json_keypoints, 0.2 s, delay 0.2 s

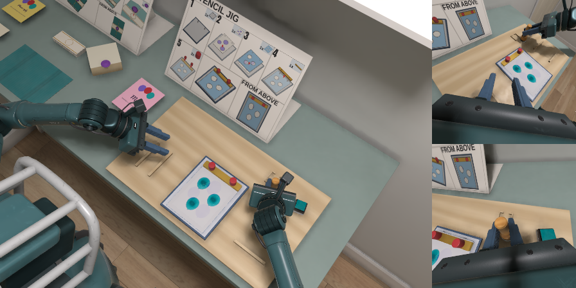R 560 -260 62, 74 21 -63, 28 -96 1, 20. L 472 39 135, 40 -66 -64, -86 -51 0, 36. Base. Camera 8 -358 1151, 46 24 -86, 52 -86 4
{"right": {"points": [471.0, -286.2, 138.1, 554.7, -241.5, 62.1, 566.0, -279.5, 62.5]}, "left": {"points": [424.3, 117.6, 212.1, 447.7, 24.3, 135.0, 495.8, 53.0, 135.3]}, "base": [0.0, 0.0, 0.000]}

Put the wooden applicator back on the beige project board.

{"right": {"points": [471.3, -286.9, 137.2, 551.0, -229.0, 61.2, 569.7, -292.0, 61.3]}, "left": {"points": [424.4, 117.6, 212.0, 447.8, 24.3, 134.9, 495.9, 53.0, 135.1]}, "base": [-0.2, -0.1, 0.000]}
